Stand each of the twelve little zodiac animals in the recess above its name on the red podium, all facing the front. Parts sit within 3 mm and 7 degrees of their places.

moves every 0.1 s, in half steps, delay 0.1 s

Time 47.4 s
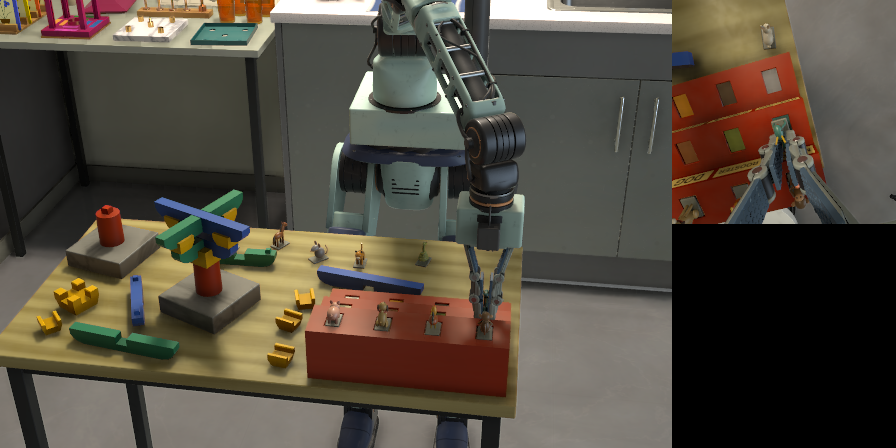C530 R553711553500600500598500481006e528604629

R504510500
R500510500500500500500
R500508500
R500508500
R500508500
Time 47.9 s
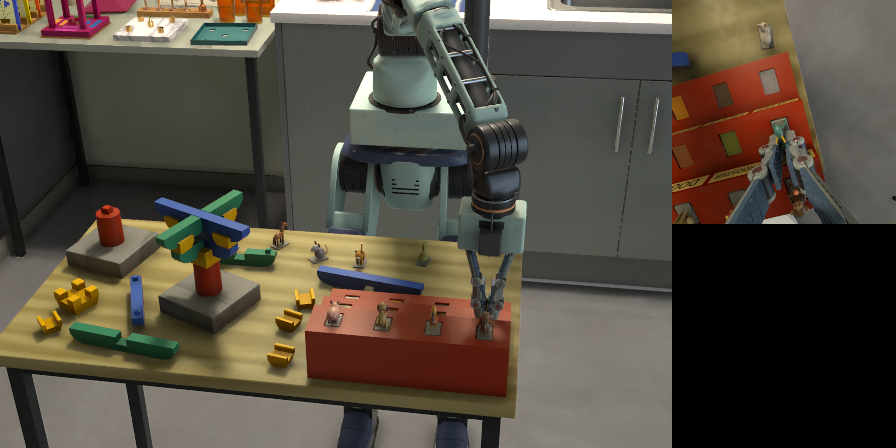C530 R553713553500600500598500481006e528606629

R500506500500500500529
hold
hold
hold
hold
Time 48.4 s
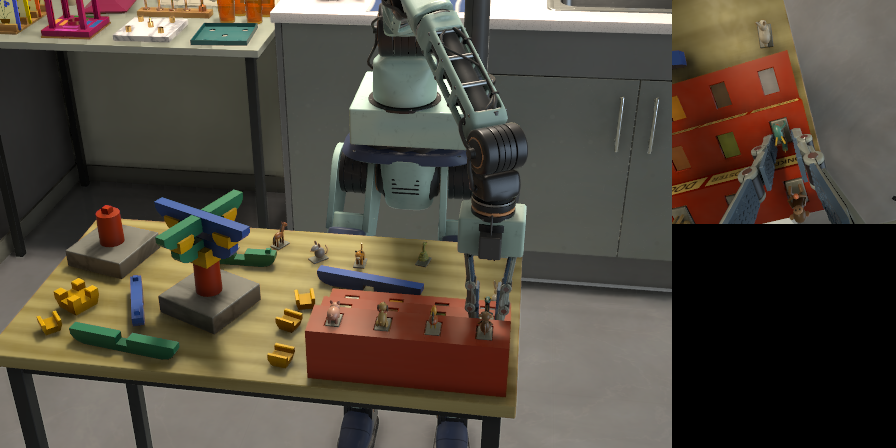C530 R553714553500600500598500481031e528606628

hold
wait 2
R500484500
R500464500
R500440500
R499430502500504500500
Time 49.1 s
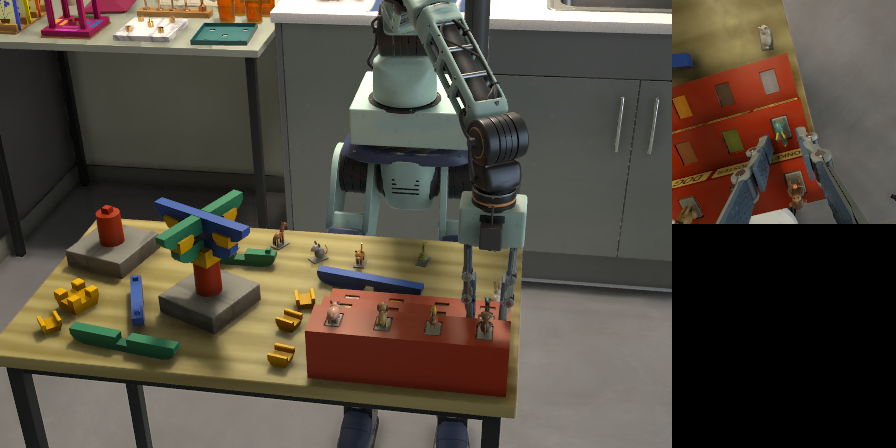C530 R554709553500600500598500481035e528605629

R496440511500516500500
R493462525500532500500
R490480539500552500500
R489490547500564500500
R487496551502570501500
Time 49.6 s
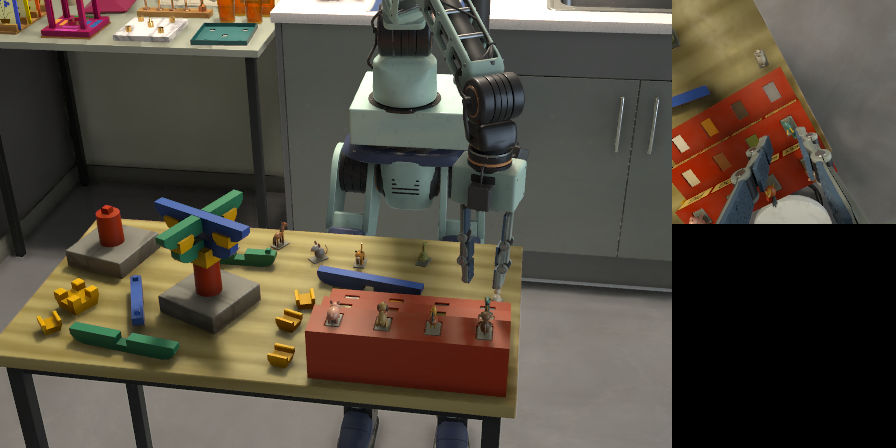C530 R552697559500600499588500452035e528594636

R486502553502570501500
R486506553500570500500
R486506553500570500500
R486506553501572498500
R486508553501572498500
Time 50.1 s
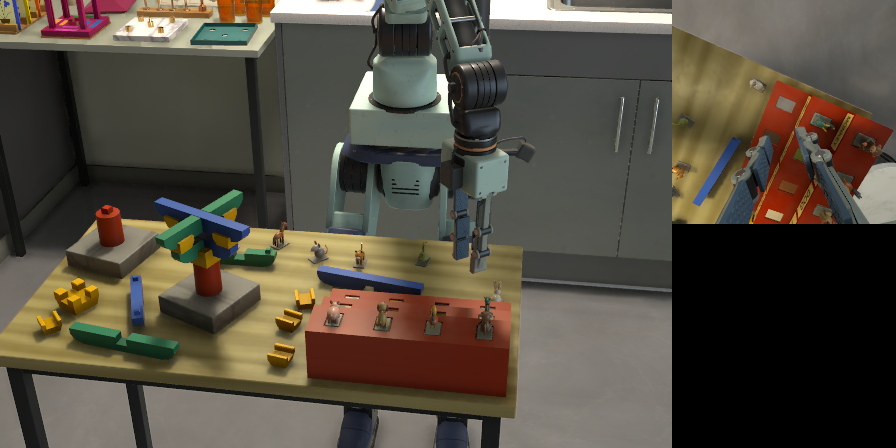C530 R548698573500600499540499409035e530584646

R486508553502572501500
R487510551502568501500
R488512553500570500500e520480531
R486512554500572500500e520480531
R486510553502570501500
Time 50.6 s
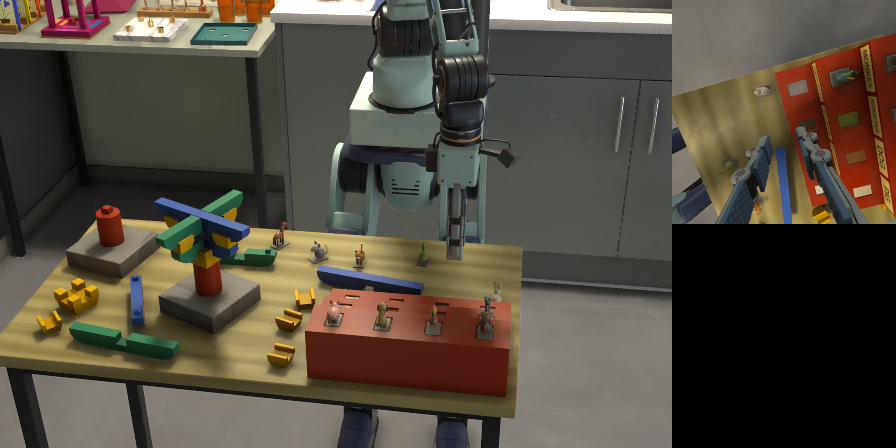C530 R545701588500600499474499403035e534576655

R486512553503570499500
R486514553500570500500
R486516553500572500500
R488516553500572500500
R487516551502570501500
